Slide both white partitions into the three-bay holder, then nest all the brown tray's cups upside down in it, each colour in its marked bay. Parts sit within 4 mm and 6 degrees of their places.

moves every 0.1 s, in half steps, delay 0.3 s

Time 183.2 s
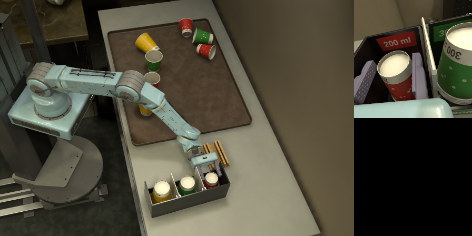C555 R546850425530507405405499470058e473792492

R484452555502500502500e482442527
R475464590504500504512e481438546
R468482615509502509500e482442555
R465498625513504515500e482450557
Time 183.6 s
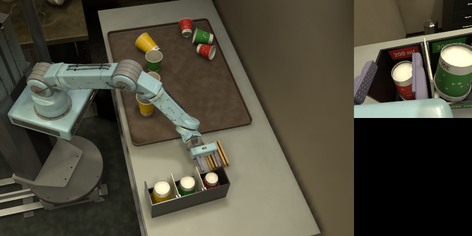C555 R544838433530507405405499469058e470780497

R463506627520504523500e480454552
R461512629524504526500e479458546
R459514629528504528500
R462514631528504530500
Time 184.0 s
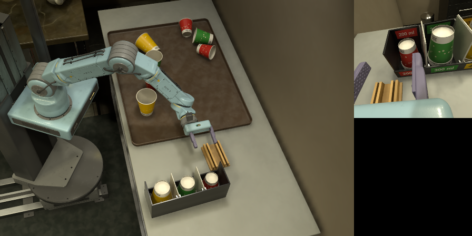C555 R537837459528520406405492470070e465768509

R462514631528502530500
R462516633530502528500e486482531
R460514635530500528500e488486527
R462514633530498528500e492490527
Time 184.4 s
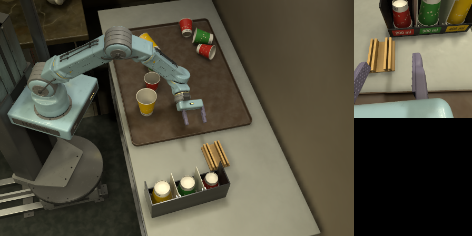C555 R528839487519543412407478469070e461761518

R462512633532498528500e494494527
R460512635532498526500e498498526
R460514633532496524500
R462514635532494524500
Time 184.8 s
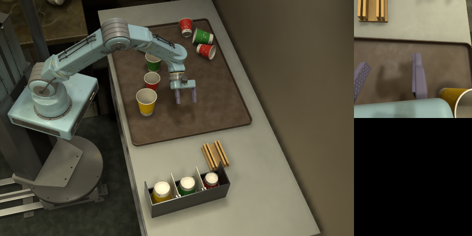C555 R520842515509565424413468462070e459759524

R462512633534494524500
R462512637534494524500
R462510633534494522500e516522521
R460512635534492522500e518528521
